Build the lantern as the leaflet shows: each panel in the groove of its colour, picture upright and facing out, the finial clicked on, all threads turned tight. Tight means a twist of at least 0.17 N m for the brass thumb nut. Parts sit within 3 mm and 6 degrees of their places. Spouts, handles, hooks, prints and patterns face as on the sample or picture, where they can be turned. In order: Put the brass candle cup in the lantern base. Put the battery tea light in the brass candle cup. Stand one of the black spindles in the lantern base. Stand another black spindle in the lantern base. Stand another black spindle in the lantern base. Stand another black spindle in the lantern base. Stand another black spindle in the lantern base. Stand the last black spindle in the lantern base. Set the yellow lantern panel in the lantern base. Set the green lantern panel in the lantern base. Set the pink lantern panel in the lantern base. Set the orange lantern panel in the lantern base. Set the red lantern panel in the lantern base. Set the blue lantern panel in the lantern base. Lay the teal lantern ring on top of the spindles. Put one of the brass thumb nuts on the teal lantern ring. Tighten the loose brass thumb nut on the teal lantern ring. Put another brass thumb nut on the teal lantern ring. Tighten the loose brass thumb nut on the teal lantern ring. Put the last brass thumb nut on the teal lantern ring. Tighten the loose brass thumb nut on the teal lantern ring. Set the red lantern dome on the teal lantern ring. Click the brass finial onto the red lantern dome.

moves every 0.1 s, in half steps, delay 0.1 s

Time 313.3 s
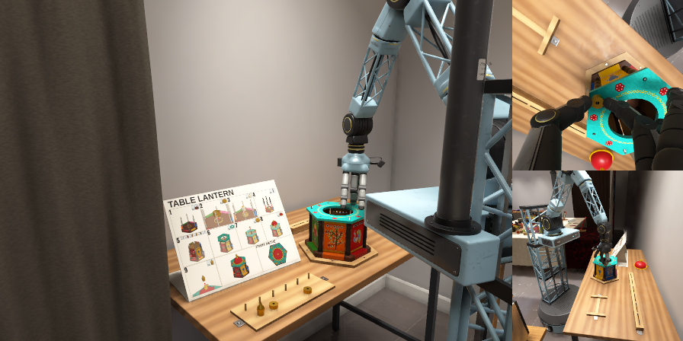C513 R588605574499600500461500408018t500478675i530617663m500519677r470615665e606438514

R500500500500618500500i500492505m500489496r500492505
R500500500500618500500i500492505r500492505e442506484
R500500500500616500500i500493504r500492505
R500500500500614500500i500492504r500492504
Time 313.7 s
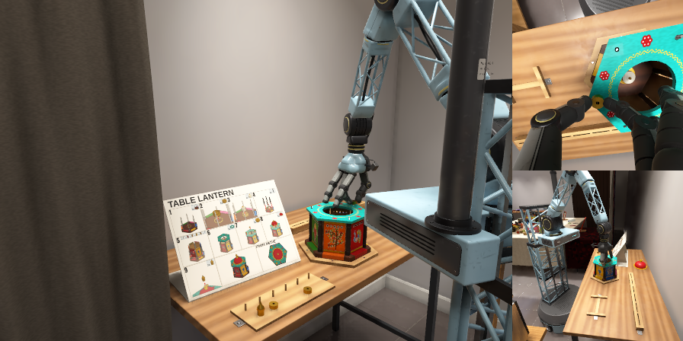C513 R588605574499600500406500465018t500478675i530607670m500520678r470606671e595438511

R500500500500614500500
R500500500500614500500i500494503r500496502e440514484
R500502500498612500500i500494503r500496502
R500502500500612500500
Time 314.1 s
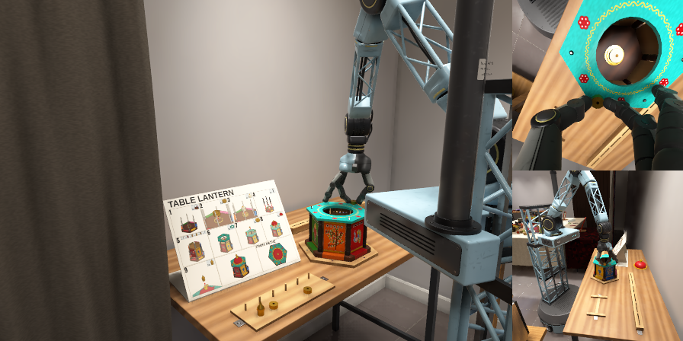C513 R588605574500600501410499543018t500478675i530599674m500520678r470598675e584440508

R502500500500610500500
R500500498500608500500e440520484
R500502500498608500500
R500502500500608500500
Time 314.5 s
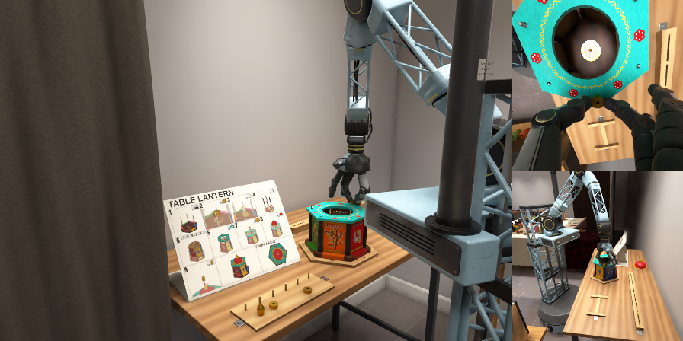C513 R588605574500600500465500594018t500478675i530595676m500520678r470595676e573443505

R502500498500606500500
R502500498500604500500e442528484
R500502498498604500500
R500502498500604500500
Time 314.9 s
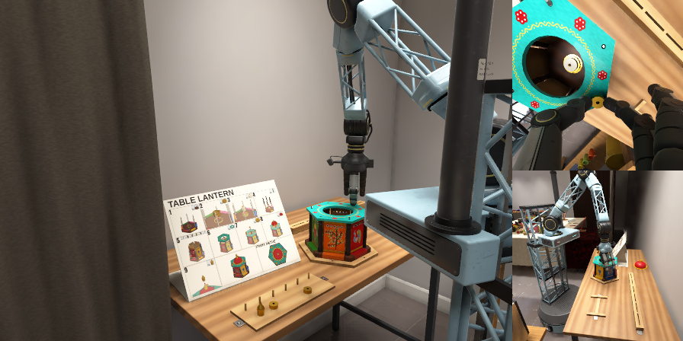C513 R588605574500600500538500592018t500478675i530595676m500520678r470595676e562448503

R500502498500602500500
R500500498500602500500e445536487
R500502498498600500500
R500502498498600500500
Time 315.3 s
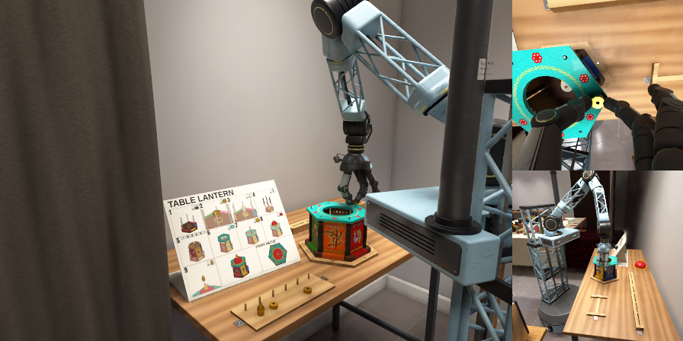C513 R588605574500600500590500544018t500479675i530595676m500520678r470595677e551455500

R500502498500598500500e453540488
R500500498500598500500
R500502498500596498500
R500502498498596500500e459540491
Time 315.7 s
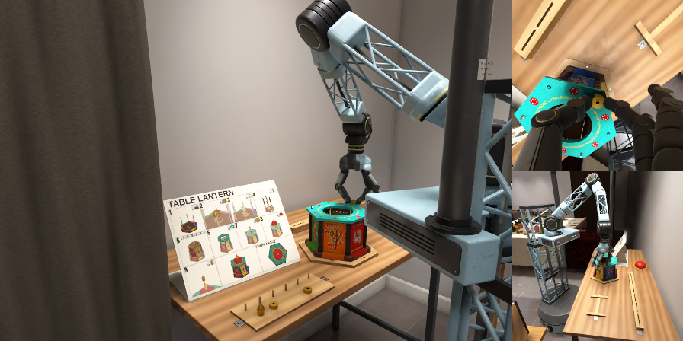C513 R588605574500600500597500477018t500479675i530595676m500520678r470595677e542463498

R500502498498596500500
R500502498500594500500e463542493
R500502498500572500500
R498500498500536500500
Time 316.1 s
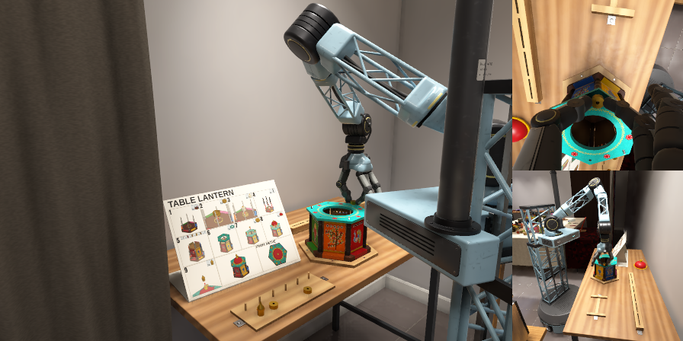C513 R588605574500600500562500422018t500478675i530595676m500520678r470595677e534470496

hold
hold
Rm500490497
R500502498500502500500t500503499m500495499
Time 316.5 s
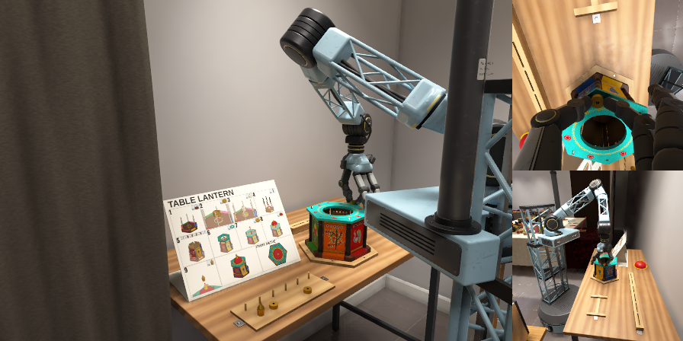C513 R588605574500600500548500412018t500478675i530595676m500520678r470595677e532472495

R500500498500500500500t500499500m500499500
R500500498500468500500m500501500
R500498500500430500500e526474505
R500498500500408500500t500499500m500501500
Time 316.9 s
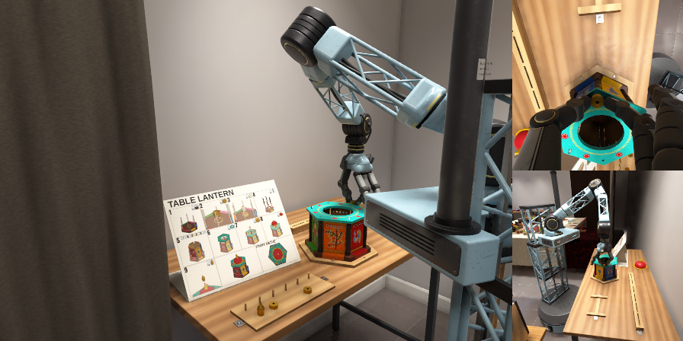C513 R588605574500600500559500419021t500477676i530595676m500521678r470595677e533471495

R500498500500404500500t500499500m500502500
R500498498500404500500t500496500m500504500e537462511
R502498500500402500500m500504499
R500500500500402500500i500509496r500508496
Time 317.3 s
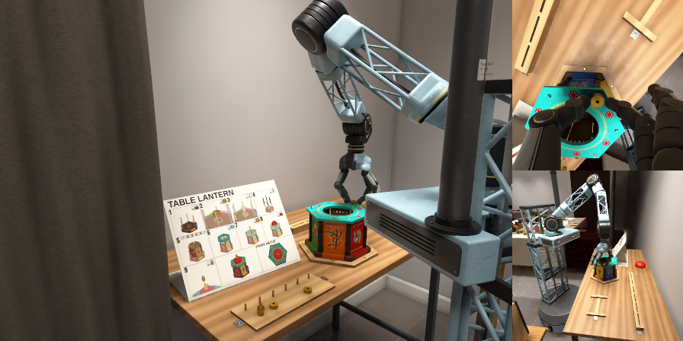C513 R588604574500600500596500473026t500475676i530595676m500524678r470595677e540464497

R500500500500400500500i500517491m500501500r500517491
R500498500500400500500i500518489r500519489e545466508
R500498500500400500500i500514490r500516489
R500500500500400500500i500512491r500512491
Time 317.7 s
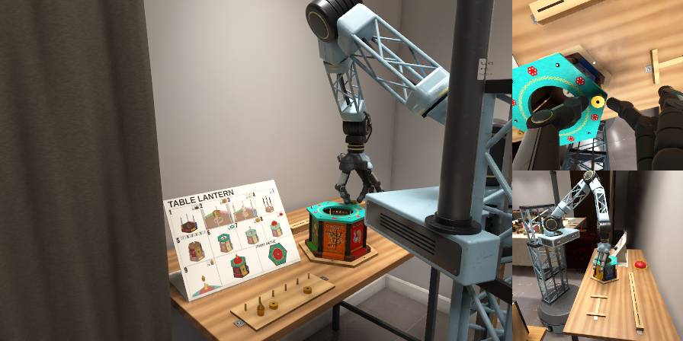C513 R588605574500600500591500541030t500472676i530611668m500526678r470611668e549456499

R500498500500398500500i500512491r500511491e551466513
R502498500500396500500
R500500500500396500500r500505496
R500500500500396500500i500501499e553474513
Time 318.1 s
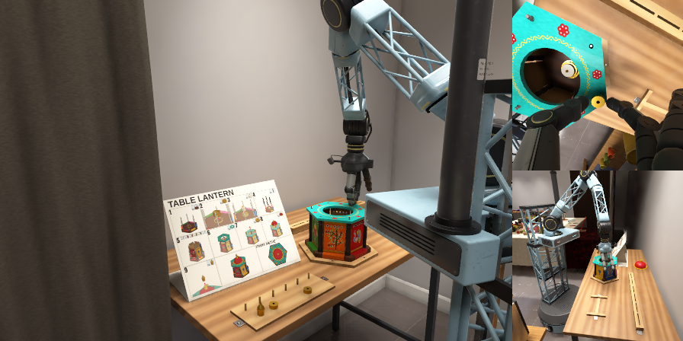C513 R588604574500600500542500591030t500472676i530624658m500526678r470623658e559450502

R502500500500394500500
R500498498500392500500
R500498500500392500500i500502498e555478513
R502500500500392500500
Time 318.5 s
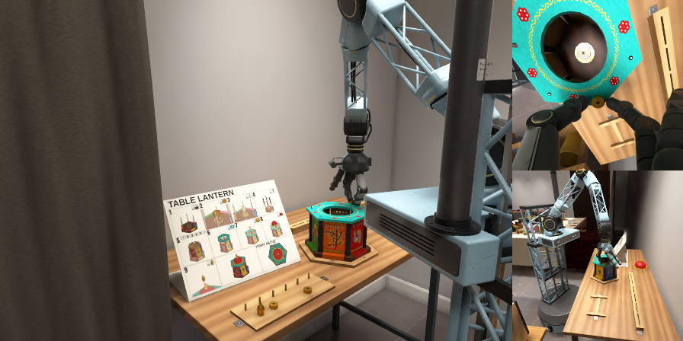C513 R588604574501600500469500595030t500472676i530622659m500526678r470625657e570444504

R500500500500390500500
R500500500500388500500e555484515
R502498500500388500500i500503497
R500500500500388500500
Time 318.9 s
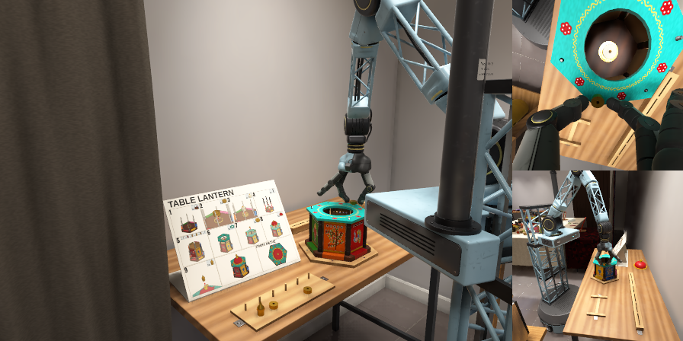C513 R588604574500600501411500546030t500472676i530623659m500526678r470625657e581441507

R500500500500388500500e555490515
R502500500500386502500
R500498500500384500500e553494513
R502500500500384500500
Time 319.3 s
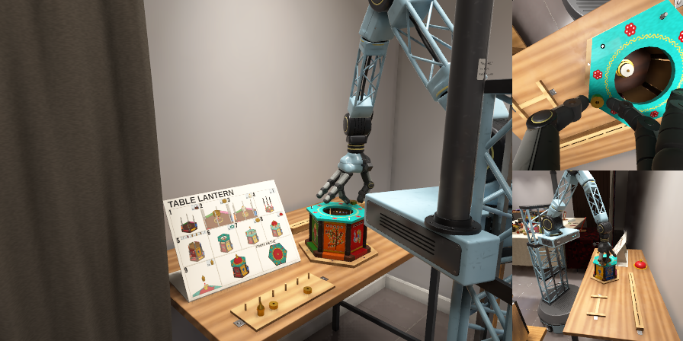C513 R588605574500600500405500469030t500472676i530622659m500526678r470625657e592438510

R500500500500382500500
R500500500500382500500t500501500i500502498m500499500e551498515
R502500500500382500500t500505500m500496500
R500502500500386500500t500508500m500492500
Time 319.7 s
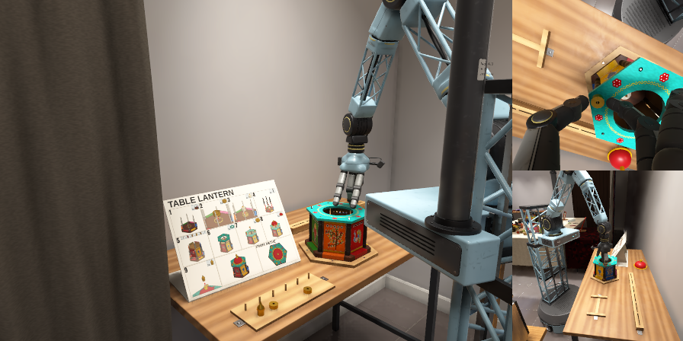C513 R588605574500600500459500409029t500473676i530622660m500525678r470625657e603438513

R500504500500420500500t500505500i500503497m500495500
R500502500500464500500t500505500m500495500
R498500498500516500500t500501500m500497499e508502503
R500500500500554502500t500504498i500501499m500493497r500498502
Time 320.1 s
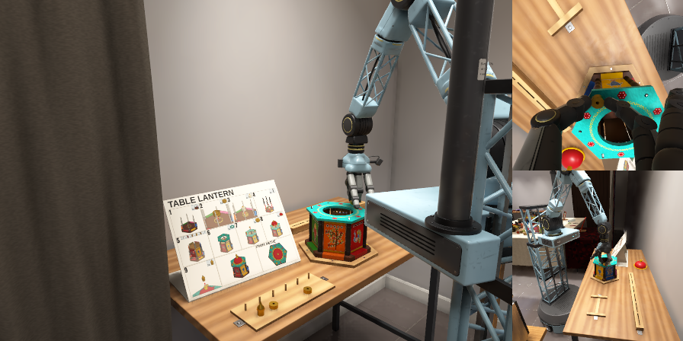C513 R588605574500600500504500400020t500477676i530621660m500521678r470625657e610438515

R502502500500578502500t500507497i500497502m500489496r500493506
R500502500498596500500t500508497i500493505m500489496r500491508
R498500500498610500500i500493506m500488496r500491507e445500487
R500500500500618500500i500496503r500492506
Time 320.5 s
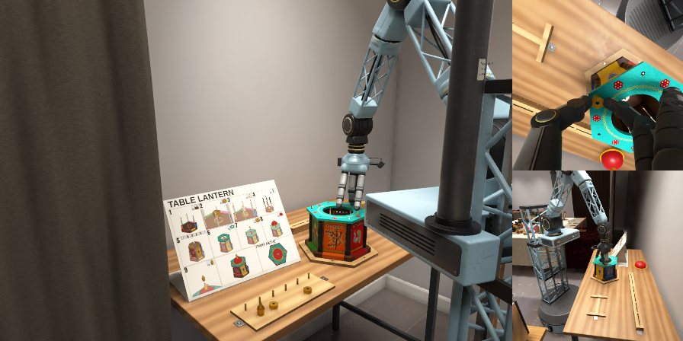C513 R588605574500600500449500414018t500478675i530612667m500520678r470618663e607438515

R500500500500618500500i500498501r500493505
R500500500500618500500i500498501r500497502
R500500500500618500500i500497502r500499500e442506484
R500500500500618500500i500495503
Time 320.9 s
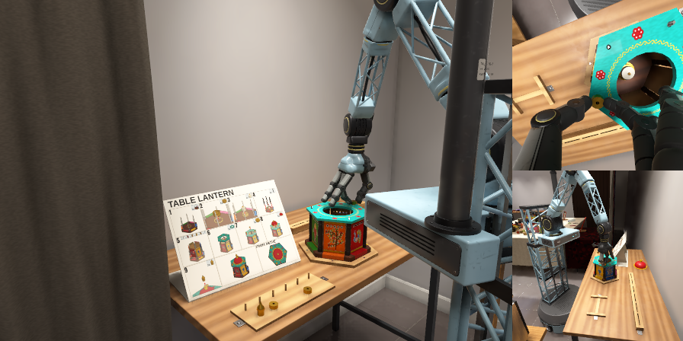C513 R588605574499600500402499480018t500478675i530609669m500520678r470606671e596438512

R500500500500616500500
R500500500500614500500
R500500500500612500500i500497502e440514484
R500500500498612500500
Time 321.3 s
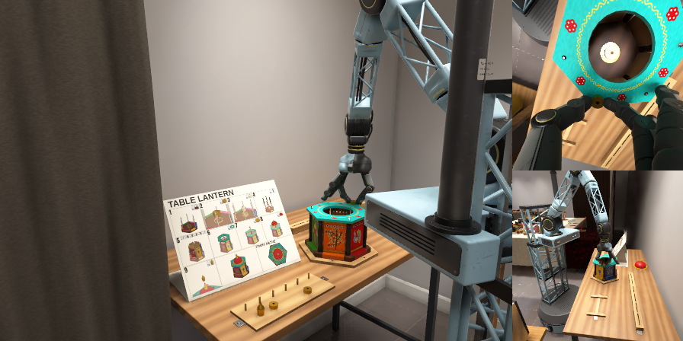C513 R588605574500600501418499557018t500478675i530604672m500520678r470602674e586440509

R500502500498614500500
R500500500500612500500
R500500498500610500500i500501499e440522484
R500500498500608500500
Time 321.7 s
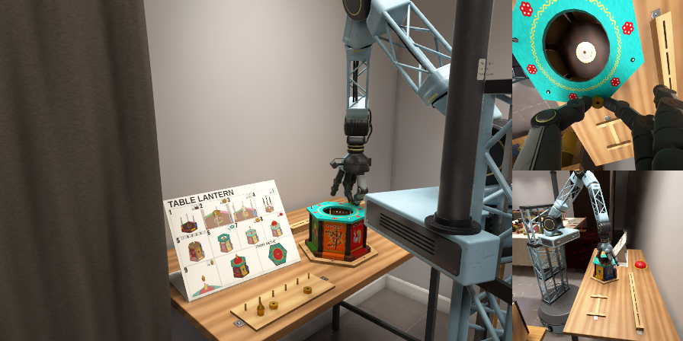C513 R588605574500600500482500598018t500478675i530603673m500520678r470602674e574443506

R500502500500608500500
R502502500500608500500i500498501r500506496
R500502498498606500500e439532486
R500500498498604500500
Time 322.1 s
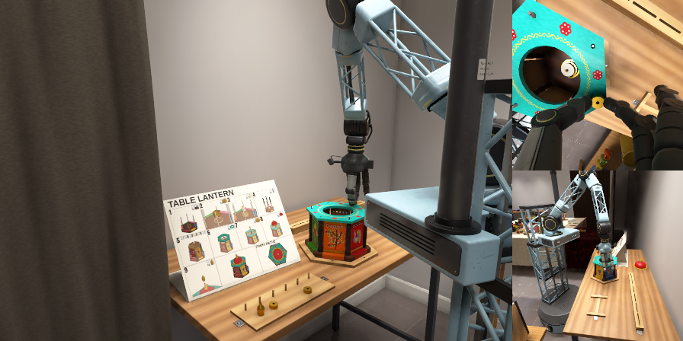C513 R588605574500600500554500584018t500478675i530603673m500520678r470602674e563448503

R500502498500602498500i500497501
R500502498500600500500e447534487
R500502498500600500500
R500502498500600500500i500496501
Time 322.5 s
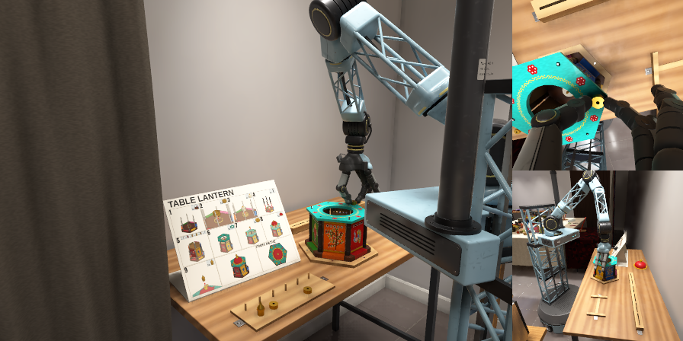C513 R588605574500600500596500528018t500479675i530599674m500520678r470603673e551455500

R500500498500598500500e453538488
R500502498498596500500
R500502498498596500500
R500502498500596500500e459538491
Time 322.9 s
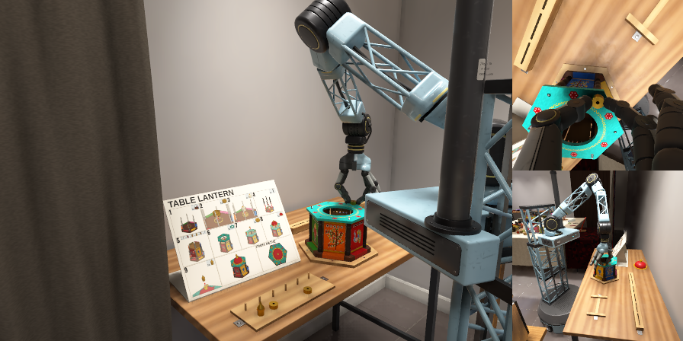C513 R588605574500600500592500461018t500479675i530595676m500520678r470603673e542462498

R500502498500596500500
R500502498500586500500
R500502498500554500500e479524493
hold
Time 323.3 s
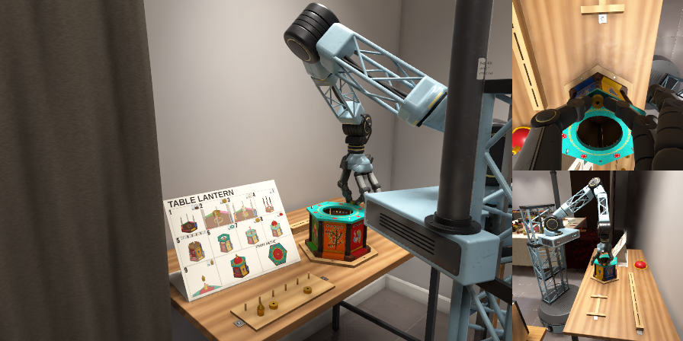C513 R588605574500600500552500414018t500478675i530595676m500520678r470603673e535469496

R498500498498502500500
hold
hold
Ri500499501m500489496
